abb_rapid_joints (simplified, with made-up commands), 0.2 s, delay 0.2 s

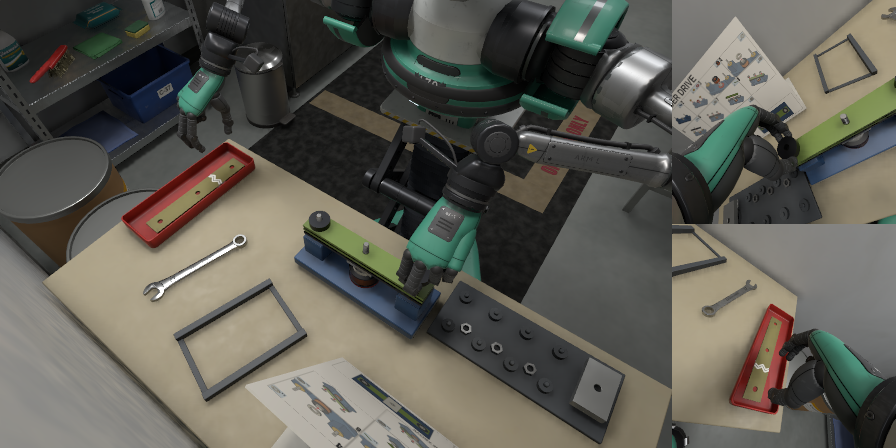R joints 115 102 -105 140 -119 70 -127, 402 -339 953, -1 1 -100, 98 -20 -1, 54, tips 15 12 125, 24 81 125, 7 81 125, -10 40 66, -22 39 60. L joints 104 68 -89 135 61 -79 69, 446 176 980, 0 0 -100, -100 1 0, 29, tips 16 -23 124, 24 -67 126, 7 -67 125, -10 -42 56, -22 -41 51. Torso joints 226. Base. Camera 772 282 1542, -46 -38 -80, -60 80 -3
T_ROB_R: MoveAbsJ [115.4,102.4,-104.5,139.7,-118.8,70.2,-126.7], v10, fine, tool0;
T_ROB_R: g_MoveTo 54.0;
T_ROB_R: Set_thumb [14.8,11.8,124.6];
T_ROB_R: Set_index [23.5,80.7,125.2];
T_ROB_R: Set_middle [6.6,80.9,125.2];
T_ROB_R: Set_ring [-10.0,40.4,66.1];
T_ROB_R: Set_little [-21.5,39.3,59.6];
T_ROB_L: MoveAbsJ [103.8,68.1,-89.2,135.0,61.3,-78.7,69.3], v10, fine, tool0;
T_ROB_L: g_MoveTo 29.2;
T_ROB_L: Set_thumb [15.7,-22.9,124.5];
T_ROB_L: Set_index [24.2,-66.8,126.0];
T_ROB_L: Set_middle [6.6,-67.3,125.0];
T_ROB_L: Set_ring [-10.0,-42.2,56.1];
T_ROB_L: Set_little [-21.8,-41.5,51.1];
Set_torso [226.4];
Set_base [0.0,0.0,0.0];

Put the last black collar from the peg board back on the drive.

T_ROB_R: g_MoveTo 53.7;
T_ROB_R: Set_thumb [14.9,12.5,124.6];
T_ROB_R: Set_index [23.5,80.9,125.2];
T_ROB_R: Set_middle [6.6,81.0,125.2];
T_ROB_R: Set_ring [-10.1,40.4,65.4];
T_ROB_R: Set_little [-21.4,39.4,59.2];
T_ROB_L: MoveAbsJ [103.5,68.1,-89.4,135.1,60.9,-78.5,69.5], v10, fine, tool0;
T_ROB_L: g_MoveTo 14.3;
T_ROB_L: Set_thumb [17.3,-38.7,120.6];
T_ROB_L: Set_index [22.5,-59.1,123.8];
T_ROB_L: Set_middle [6.4,-60.7,122.6];
T_ROB_L: Set_ring [-10.1,-42.4,55.8];
T_ROB_L: Set_little [-21.3,-40.9,51.7];
Set_base [-0.1,0.0,0.0];
